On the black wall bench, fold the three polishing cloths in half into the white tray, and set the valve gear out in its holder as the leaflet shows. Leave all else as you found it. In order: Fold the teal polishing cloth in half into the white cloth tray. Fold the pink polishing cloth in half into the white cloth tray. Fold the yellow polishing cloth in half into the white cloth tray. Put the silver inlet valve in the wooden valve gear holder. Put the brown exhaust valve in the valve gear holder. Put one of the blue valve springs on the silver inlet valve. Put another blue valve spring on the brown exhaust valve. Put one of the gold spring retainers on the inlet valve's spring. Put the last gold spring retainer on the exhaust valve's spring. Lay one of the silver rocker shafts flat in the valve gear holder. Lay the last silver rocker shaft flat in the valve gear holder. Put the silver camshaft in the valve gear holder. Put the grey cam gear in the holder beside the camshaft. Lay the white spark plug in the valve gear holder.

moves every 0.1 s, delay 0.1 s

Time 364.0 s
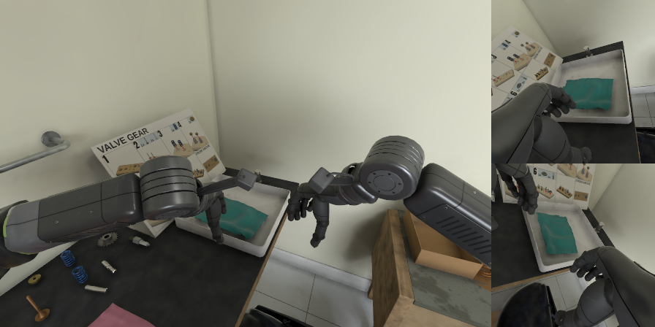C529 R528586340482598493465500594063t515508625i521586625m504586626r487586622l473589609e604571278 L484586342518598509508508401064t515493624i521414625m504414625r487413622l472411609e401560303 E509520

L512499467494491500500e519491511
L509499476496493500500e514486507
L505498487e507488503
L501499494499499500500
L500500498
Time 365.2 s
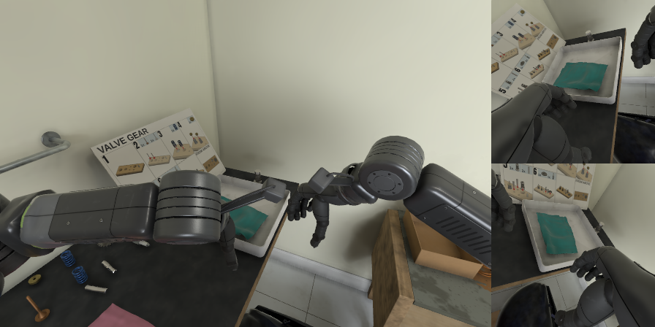C529 R528586340482598493465500594063t515508625i521586625m504586626r487586622l473589609e603571278 L489586328518598504521500402064t515493624i521414625m504414625r487413622l472411609e409555307 E509520

hold
hold
B499499506
B497497515
B495495527
B494493538
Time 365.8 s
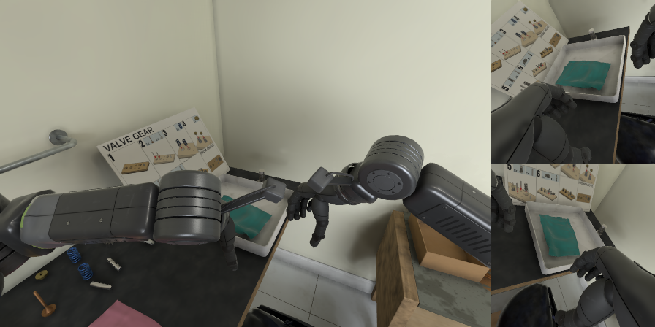C529 R528586340482598493465500594063t515508625i521586625m504586626r487586622l473589609e604571277 L489586328518598504521500402064t515493624i521414625m504414625r487413622l472411609e410555308 E509520

B492490548
B490488556
B489487563
B489486570
B488485575
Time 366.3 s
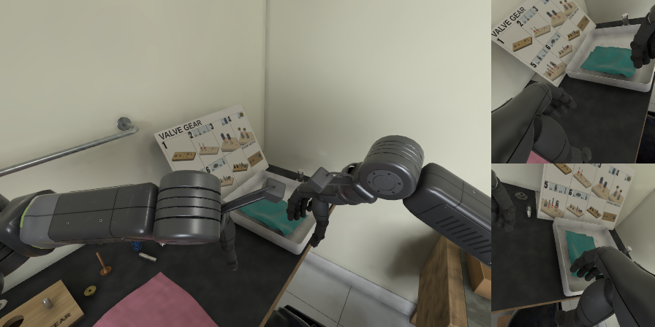C529 R528586340482598493465500594063t515508625i521586625m504586626r487586622l473589609e604571276 L489586328518598504521500402064t515493624i521414625m504414625r487413622l472411609e411555310 E508520

B487485578
B487484580
B487484581
B487484579
B488485576
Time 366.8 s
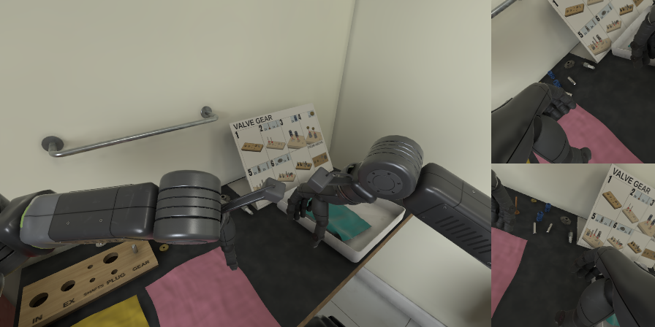C529 R528586340482598493465500594063t515508625i521586625m504586626r487586622l473589609e605571276 L489586328518598504521500402064t515493624i521414625m504414625r487413622l472411609e411555310 E509520

B488485571
B489487565
L500499499 B490489558
B492490550
B493492540
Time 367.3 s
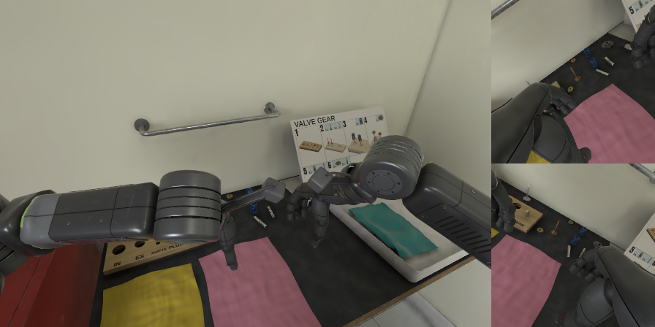C529 R528586340482598493465500594063t515508625i521586625m504586626r487586622l473589609e604571277 L489586328518598504521500402064t515493624i521414625m504414625r487413622l472411609e410555309 E509520

B495494530
B497497519
hold
hold
hold
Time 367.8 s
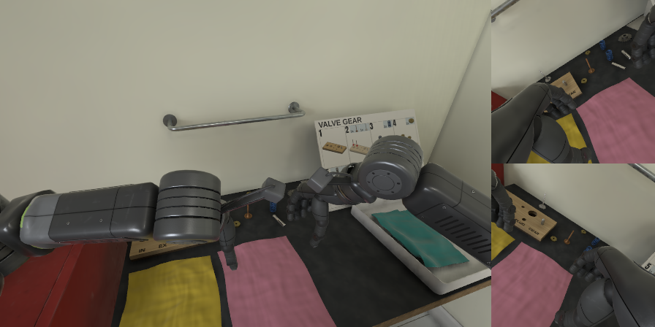C529 R528586340482598493465500594063t515508625i521586625m504586626r487586622l473589609e603571278 L489586329518598504521500402064t515493624i521414625m504414625r487413622l472411609e409555307 E509520

hold
hold
R500505498 L501505499e498496499
R501512499m500501500 L501512499e497496499
R501522499 L501521499e497502499
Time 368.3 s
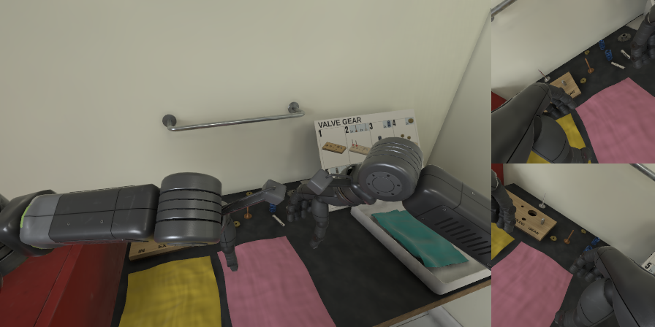C529 R528588340482598493465500594063t515508625i521586625m504586626r487586622l473589609e603571278 L490588328518598504521500402064t515493624i521414625m504414625r487413622l472411609e409555307 E509520

R502527499500501501500 L502527499500501499500e497511499
R502531498 L502531499
R502531498t500499500i500501500r500501500l500501500 L502531499i500499500m500499500l500499500
R501531498 L502531499
R502531498l500500501 L502531499500500499500
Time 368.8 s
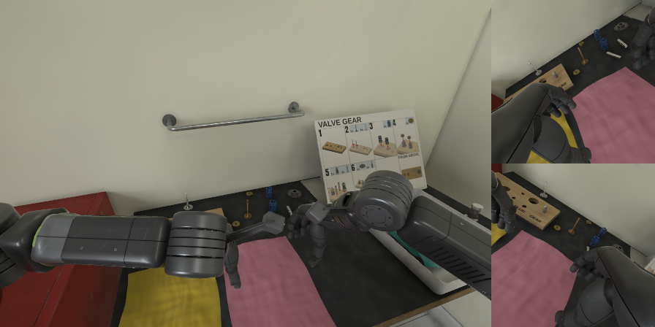C529 R529602339481598493466500594064t515507625i521586625m504587626r487587622l473589609e605579274 L491602328519598504520500402065t515493624i521413625m504413625r487413622l472411609e408560306 E509520

R502532498500501501500 L502532499501501499500
R502530498m500501500l500500501 L502530500t500501500r500499500
R502525498 L502525499e501512499
R501518498 L502517499500500499500e501507499
R500509499 L501509499
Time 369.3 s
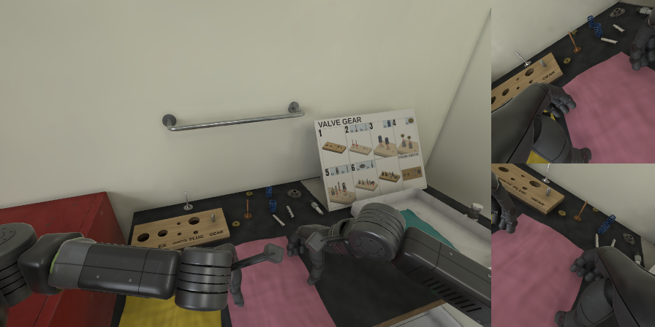C529 R530616339480598493467500594065t515507625i521587625m504587626r487587622l473588609e606586270 L492616328520598504520500402066t515494624i521413625m504413625r487412622l472411609e408568306 E509520

R500503499
hold
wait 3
L499499499
hold
hold
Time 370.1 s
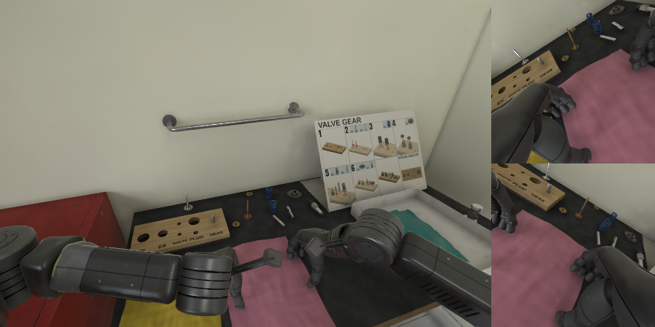C529 R530618339481598493467500594065t515507625i521587625m504587626r487587622l473588610e606588269 L492618329521598504520500402066t515494624i521413625m504413625r487412622l472411609e408570306 E509520

hold
L500500499
R500501499 L500501499
R500502499 L500502499
R500503499 L500502499
R500502499 L500502500
R499502499 L500502500
